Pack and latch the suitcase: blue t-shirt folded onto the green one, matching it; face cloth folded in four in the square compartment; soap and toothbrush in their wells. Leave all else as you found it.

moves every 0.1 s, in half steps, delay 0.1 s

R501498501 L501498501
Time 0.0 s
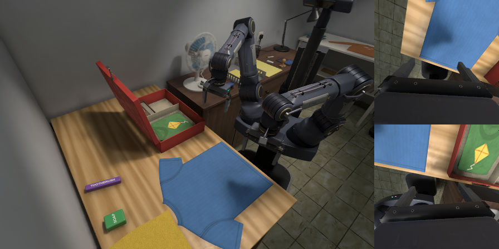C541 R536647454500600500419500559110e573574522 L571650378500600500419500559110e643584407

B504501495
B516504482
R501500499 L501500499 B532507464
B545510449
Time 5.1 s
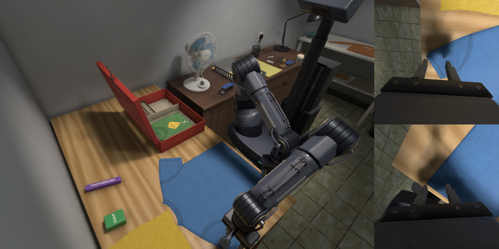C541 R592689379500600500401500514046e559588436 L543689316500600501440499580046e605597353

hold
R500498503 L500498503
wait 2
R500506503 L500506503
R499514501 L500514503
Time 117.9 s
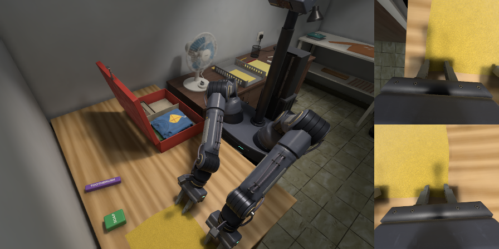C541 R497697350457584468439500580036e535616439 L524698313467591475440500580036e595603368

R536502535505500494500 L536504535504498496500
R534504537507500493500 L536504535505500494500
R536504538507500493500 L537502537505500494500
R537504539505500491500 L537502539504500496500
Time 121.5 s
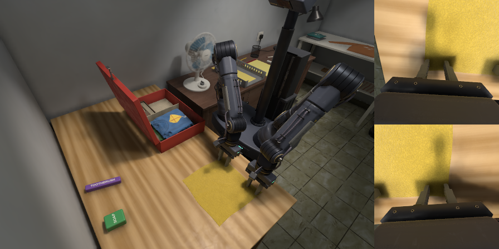C541 R547698408488599491439500580036e542584466 L574698371489599492440500580036e623577395

R500470503 L500470503
R500450503 L500450503
R500440503 L501440501
R501456501 L501456501
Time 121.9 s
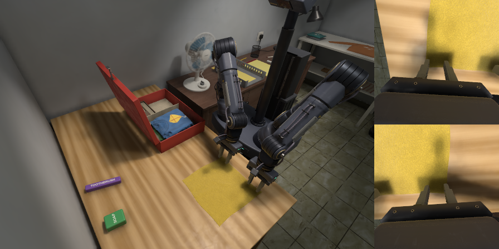C541 R547691408488599491439500580036e542582470 L575691371489599492440500580036e628575398

hold
hold
L500500503
hold
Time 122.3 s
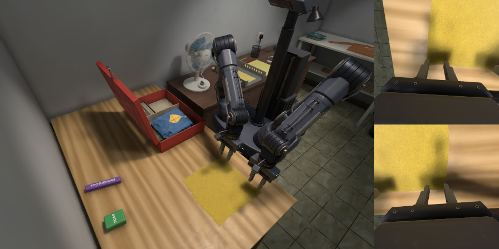C541 R547688408488599492439500580036e542580473 L575688371489599492440500580036e631575401

hold
hold
R499500501
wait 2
R501500501
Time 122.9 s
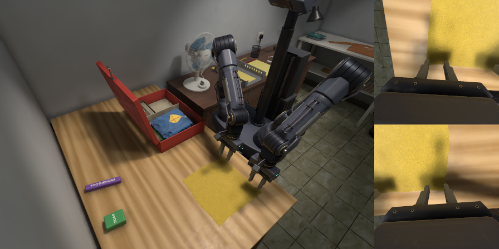C541 R547688408488599492439500580036e542580473 L575688371489599492440500580036e632575401

hold
R504498498501500499500 L490496496
R508494494 L471490484501500499500
R514494488501500496504 L455486475503500497500
R520494484503500494500 L442484471504500496500
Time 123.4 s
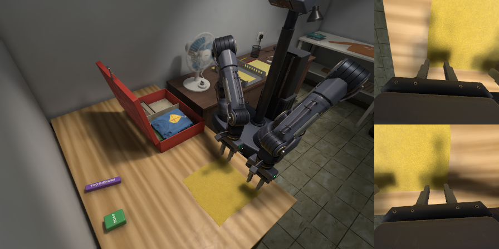C541 R548687407489599492439500580036e542581472 L571686369490599493440500580036e629575400

R522496482 L435484470503500494503
R526498478504502496500 L426486471503500494500
R526500472504502496500 L422490475504500496500
R526502469503502494500 L417492478504500496500
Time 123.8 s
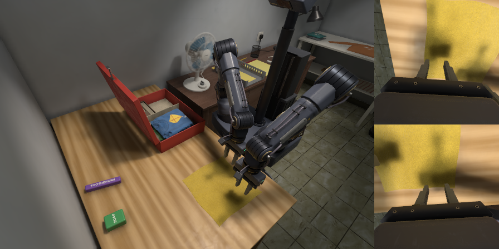C541 R553687402493600495440500580040e542583468 L556684362494600495440500580039e618577394

R527502470503502494500 L413496483503500497500e432530468
R526504469504500493500 L406500490501500496500
R523504472504500493500 L408504497501502496500
R519506479503502494500 L407508504503502497500
